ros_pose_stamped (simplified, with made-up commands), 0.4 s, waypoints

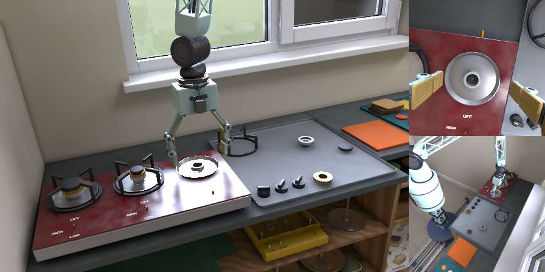R 491 -553 865, 0 0 -100, -100 1 0, 150. Base. Camera 749 416 1409, -25 -87 -43, -95 31 -7
pose: {position: {x: 0.4910, y: -0.5534, z: 0.8646}, orientation: {x: -0.705, y: 0.709, z: -0.002, w: 0.000}}
gripper: {position: 0.1499}
base: {forward: 0.0000, left: 0.0000, turn_left: 0.000}

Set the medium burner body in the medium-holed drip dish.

pose: {position: {x: 0.3536, y: -0.5783, z: 0.8840}, orientation: {x: -0.705, y: 0.709, z: 0.000, w: 0.000}}
gripper: {position: 0.1098}
base: {forward: 0.0001, left: 0.0001, turn_left: 0.000}
